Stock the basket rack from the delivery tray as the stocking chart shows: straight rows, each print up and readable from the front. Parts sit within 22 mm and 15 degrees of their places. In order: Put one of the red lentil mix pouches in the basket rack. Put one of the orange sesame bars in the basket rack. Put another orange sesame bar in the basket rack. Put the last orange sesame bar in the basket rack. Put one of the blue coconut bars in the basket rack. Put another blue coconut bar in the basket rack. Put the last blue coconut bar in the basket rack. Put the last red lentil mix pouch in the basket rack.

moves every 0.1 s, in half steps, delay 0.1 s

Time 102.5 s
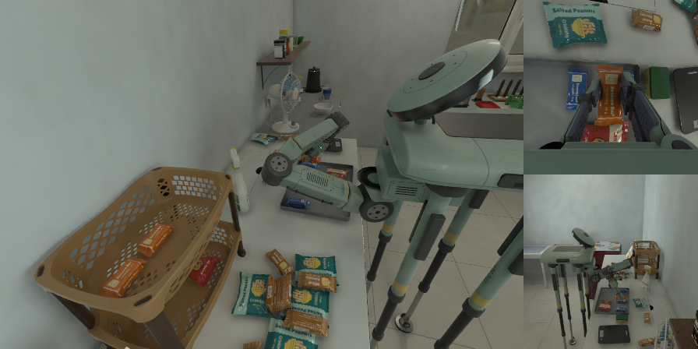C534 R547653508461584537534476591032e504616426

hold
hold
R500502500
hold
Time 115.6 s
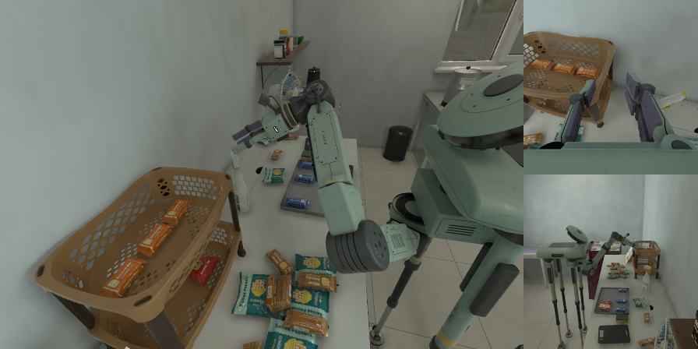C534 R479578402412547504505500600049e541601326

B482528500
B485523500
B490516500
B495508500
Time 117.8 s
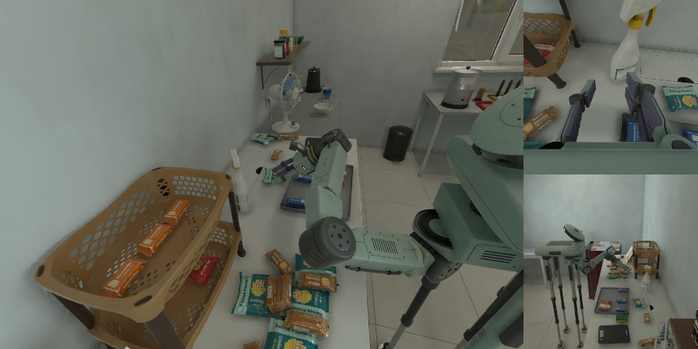C534 R508633436422560518519496598049e527609341

R601610546498512489500
R578584528498510489500
R550552515
R523524505499504496500
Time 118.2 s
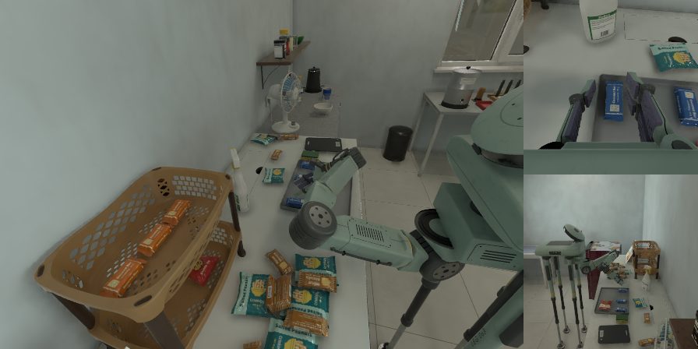C534 R529656447428565524527495596049e523614357

hold
hold
hold
R500500500
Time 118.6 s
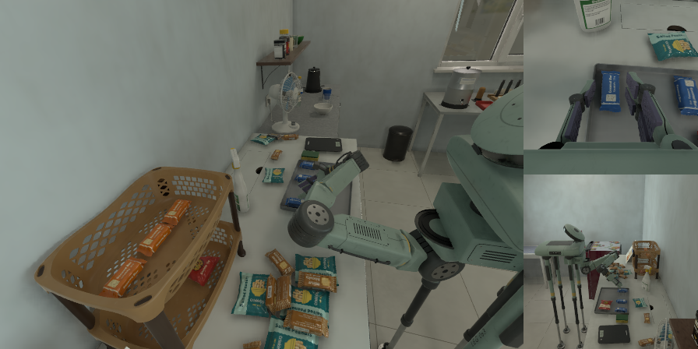C534 R532659448430567524529495596049e522615359

hold
R500498498
hold
hold
hold
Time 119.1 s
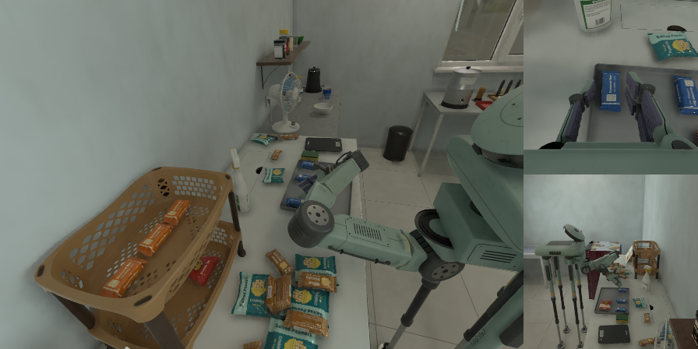C534 R532659448430567525529495596049e522615359

R491520504
R482540508
R480556510500502500500
R484556509
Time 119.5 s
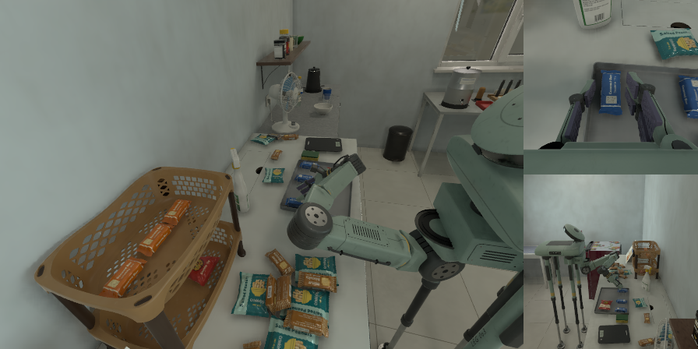C534 R529664449430567524528495596049e522617359

R491548504
R495536503
R498518502
hold
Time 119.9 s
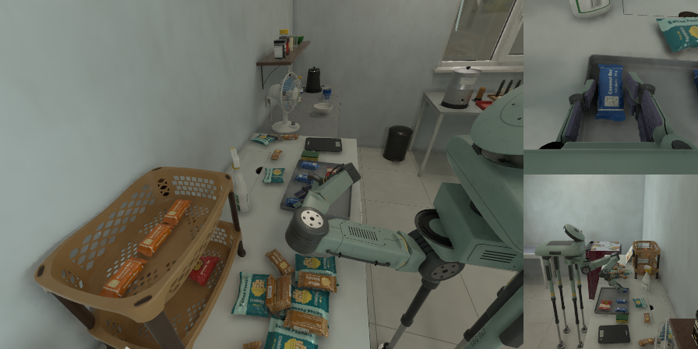C534 R527674450430567525529495595049e520622360

hold
R502500498502500500482
hold
R500500500500500500500
hold
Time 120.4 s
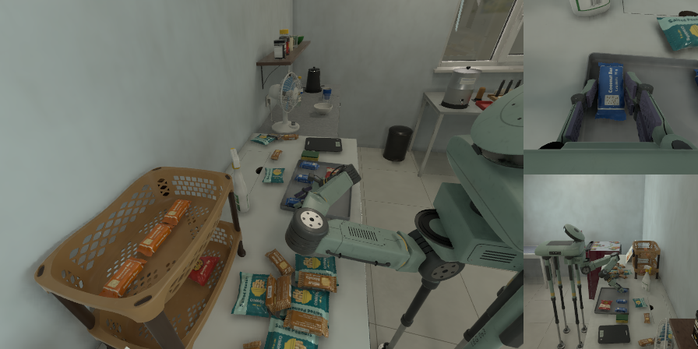C534 R528674449430566526529494595042e520622360

hold
R500500500500500500497
R500496500
R500480500
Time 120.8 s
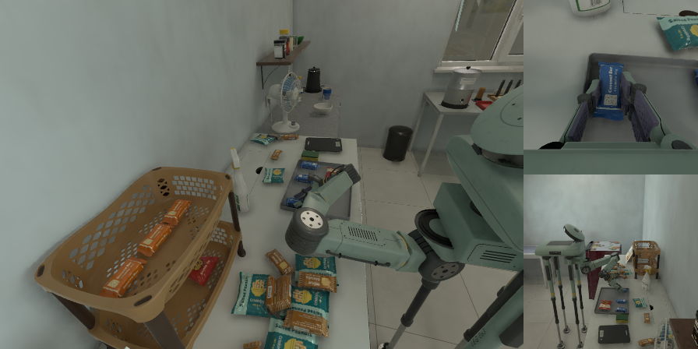C534 R528674450430567525529495595032e520622360

R500460500
R502440498
R505426497
R505424497
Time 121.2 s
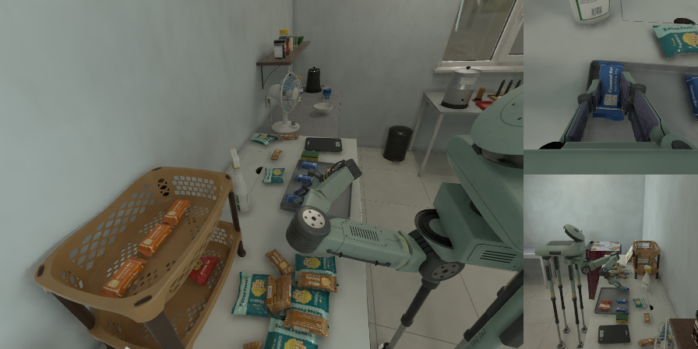C534 R528667449430567525529495595031e521619359

R505438497
R504460499
hold
hold
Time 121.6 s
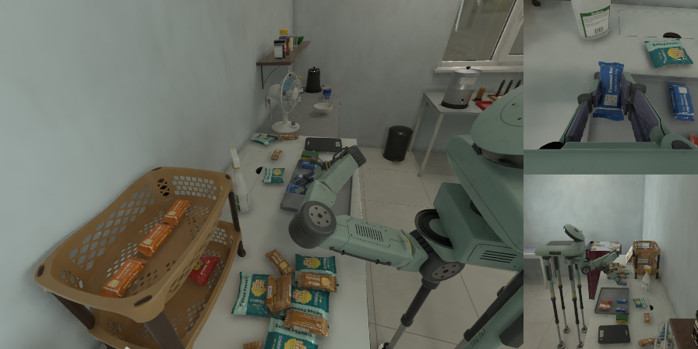C534 R529654449430567526530495595031e523614357

hold
hold
hold
hold
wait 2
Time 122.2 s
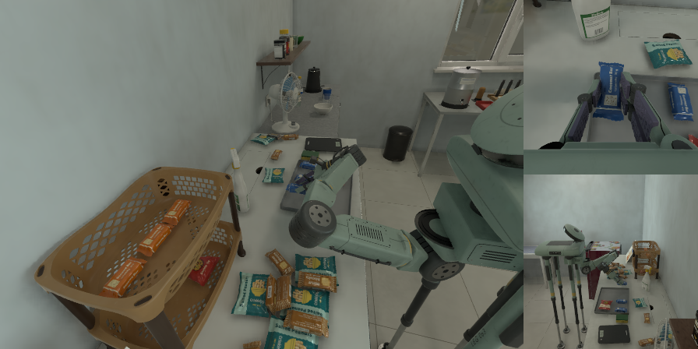C534 R529654449430567525529495595031e523614357

hold
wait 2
R500474502500508500500
R502444502500516502500
R502416502500526502500
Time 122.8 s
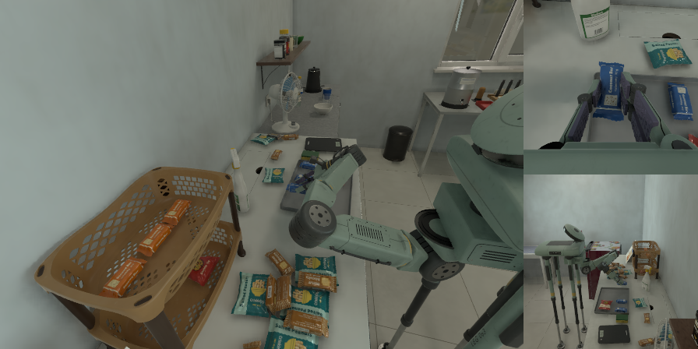C534 R529652449430567527531495595031e523613356

R502406502500534502500
R501402504502538502500
R501402504502538502500
R503408505502538502500
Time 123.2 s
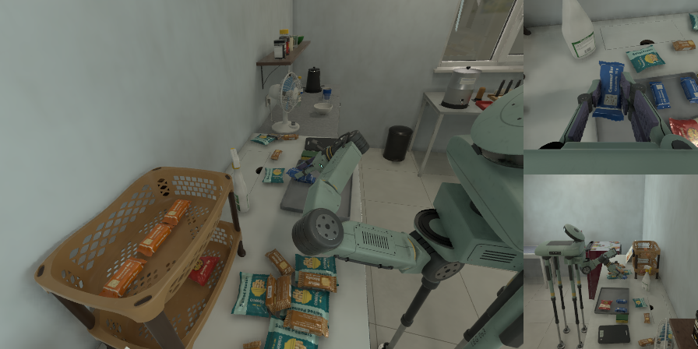C534 R529634450437566541551495586031e524612347

R501414504501538504500
R501422504501538504500
R503424505502538502500
R503426505502538502500
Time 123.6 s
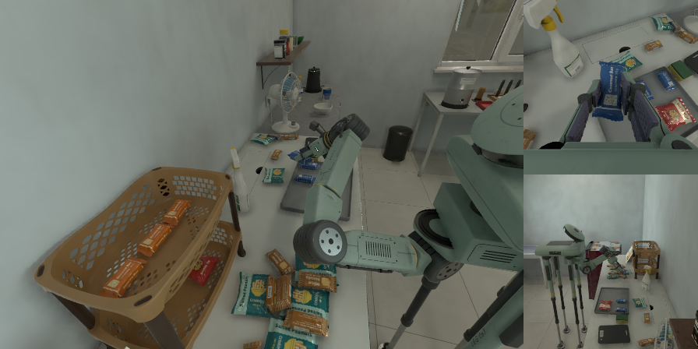C534 R530616451449564557572496569031e524613342

R503432505502538502500e492518507
R503436505502538502500e491520512
R503436505502540502500e492514517
R504438503504538503500e492514519
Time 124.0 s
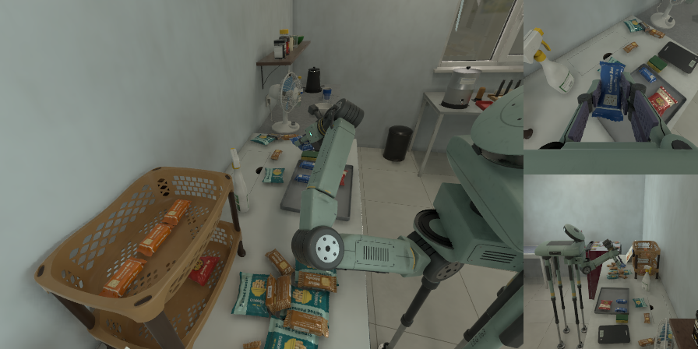C534 R531602451466564569588497547031e523617342

R504442503504538503500
R503446505502538502500
R503446505502538502500
R505450503502538502500
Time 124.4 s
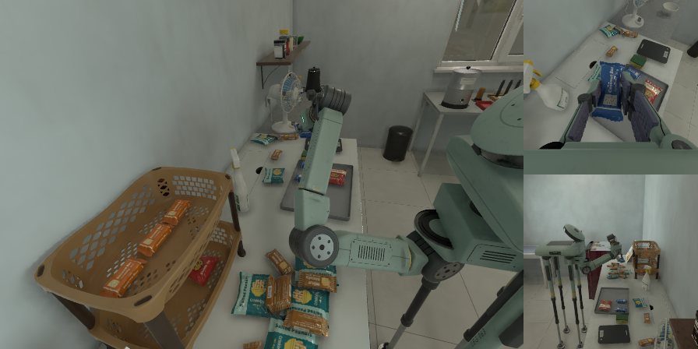C534 R531590452485562577598498521031e522618347

R504452503504538501500
R504452503504538501500
R504452503504538501500
R505454503502538502500
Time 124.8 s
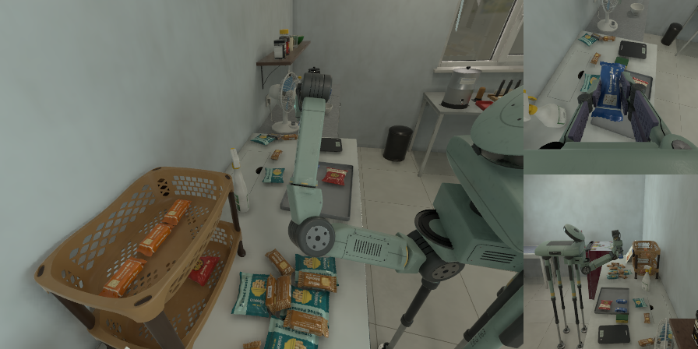C534 R532579453506561579600498494031e522617354

R504458503502538500500
R504458503502538500500
R504460503504536501500
R504464501504534501500
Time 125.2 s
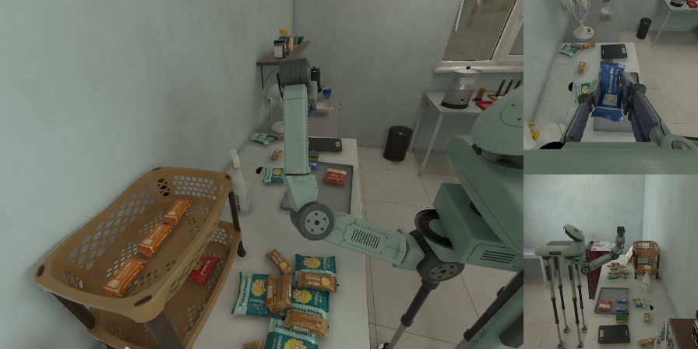C534 R533570453527560575594499467031e524613364

R504470501502530500500
R502482500
R502494502500506500500
R500500500
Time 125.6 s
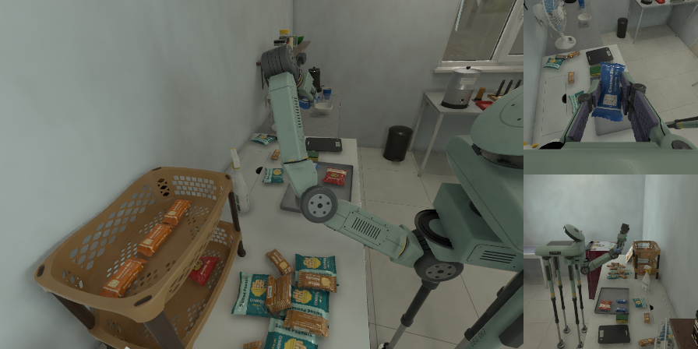C534 R534564453542559569586500448031e528607371

hold
hold
hold
hold
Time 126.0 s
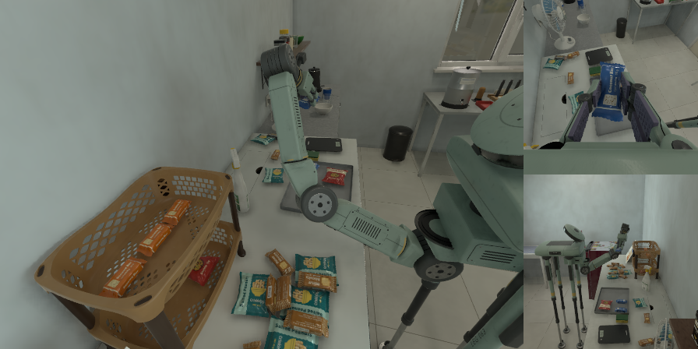C534 R534564453542559569585500448031e528607371

hold
B501502500
B502506500
B504513500
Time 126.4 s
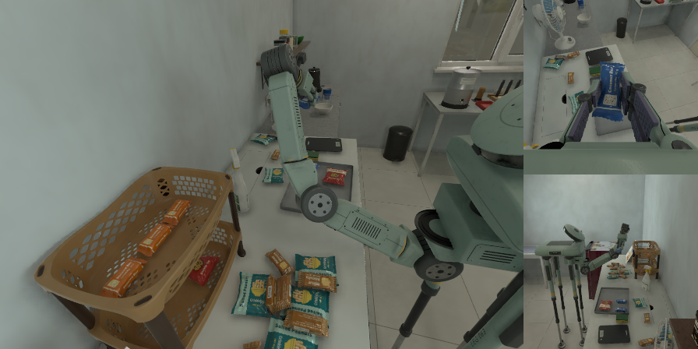C534 R533564453542559569585500448031e527607371

B505519500
B507525500
B509530499
B510535499
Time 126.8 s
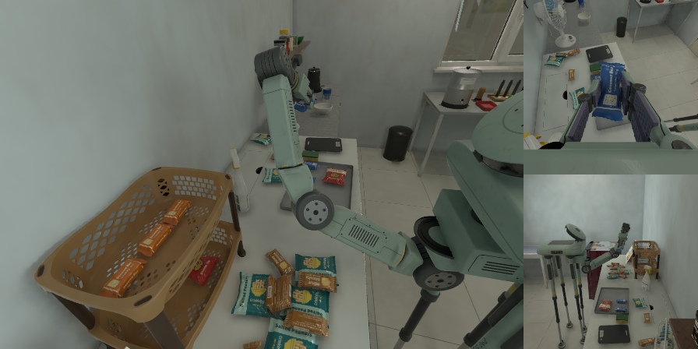C534 R529564446542559569585500448031e524607365

B511539499
B511541500
B512542500
B513544500
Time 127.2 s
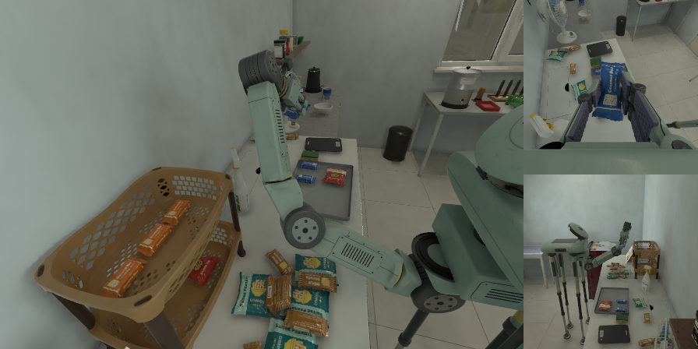C534 R521564431542559569585500448031e516607352

B513544499
B512544499
B511542499
B511539500
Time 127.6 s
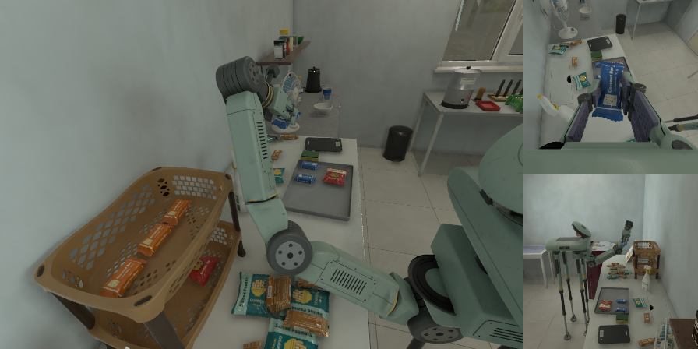C534 R511564416542559569585500448031e506607336

B510534500
B509530500
B507526499
B505520500
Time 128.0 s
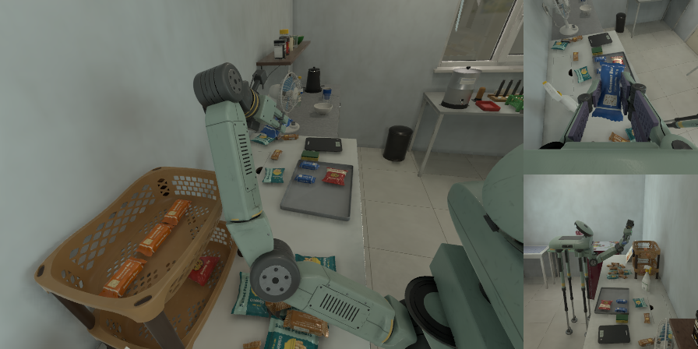C534 R504564403542559569585500448031e498607323

B504514500
B502507500
hold
hold
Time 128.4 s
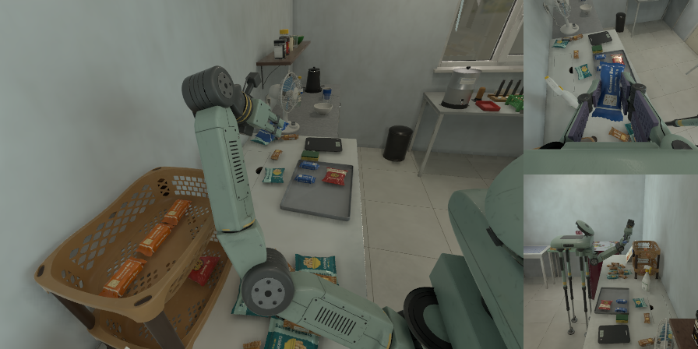C534 R501564399542559569585500448031e495607317

hold
hold
hold
hold
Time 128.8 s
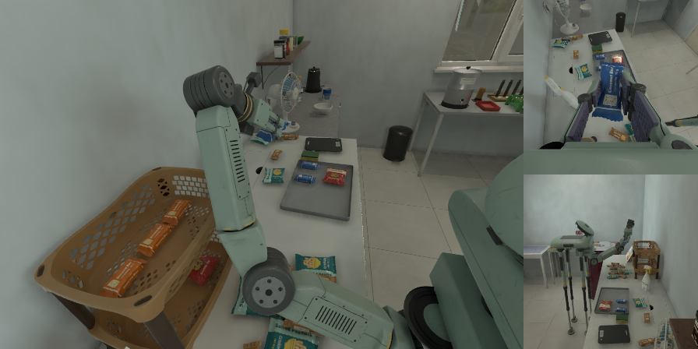C534 R501564399542559569585500448031e495607317

hold
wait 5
R498500500
R486504497
R461514490502498500500e496500473
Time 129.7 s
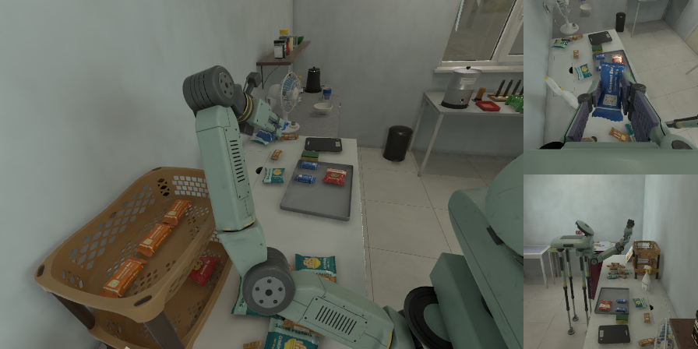C534 R501564399542559569585500448031e495607317

R431524479504496501500e492500449
R401530463506494501500e492500433
R380534448510492502500e494500421
R359538430514488503500e498500410
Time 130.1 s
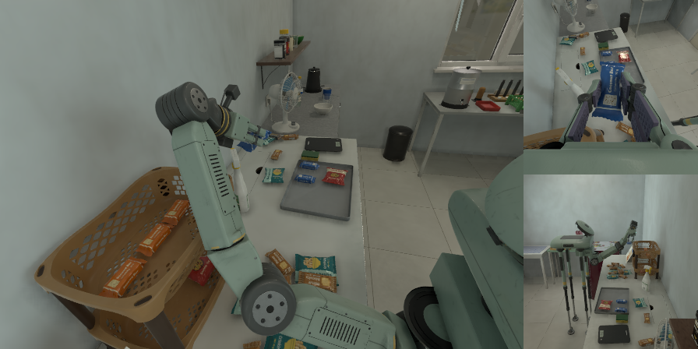C534 R486569394540557572587502450031e494607309

R347538409518482504500e502502402
R347536391517480506500e510502404
R361534383517478508500e512502411
R384526390515478507500e516502424
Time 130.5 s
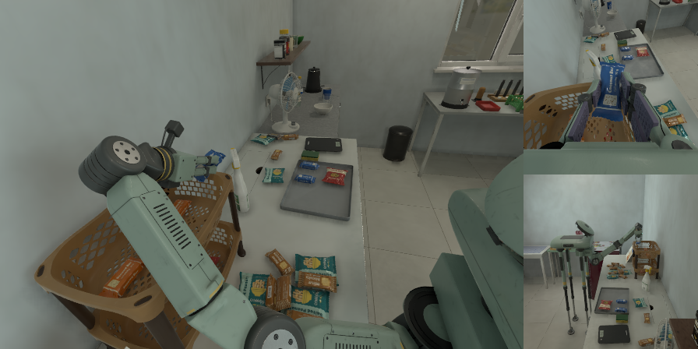C534 R455577374529549582592510461031e494607290

R409520406513480507500e515502438
R440512434509486506500e511500459
R472506468
R491502492500498502500
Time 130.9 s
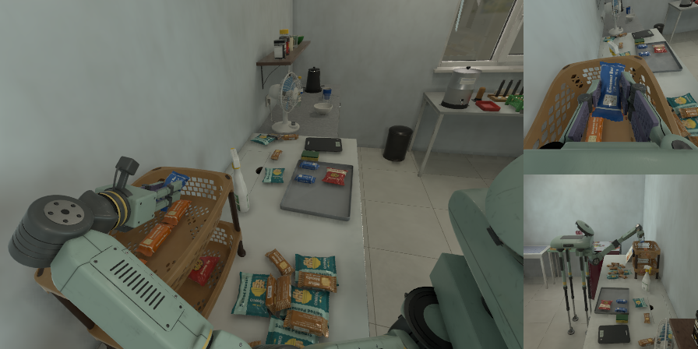C534 R439581357517543589595517474031e497608278

hold
hold
hold
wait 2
R499528494489496504500
